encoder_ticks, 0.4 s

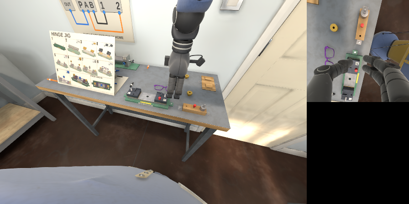R joints 145 13 -113 128 -48 36 15, 480 75 115, 0 1 -100, -97 -23 -1, 26, tips 0 -25 177, 15 24 178, -15 24 178. Torso joints 463. Base. Camera 127 27 426, 62 25 -75, 38 -93 0
3695,2192,764,3507,1502,2452,2222,26,0,-25,177,15,24,178,-15,24,178,463,0,0,2048

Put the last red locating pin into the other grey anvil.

3711,2277,710,3552,1472,2445,2263,26,0,-25,176,15,24,178,-15,24,178,463,0,0,2048
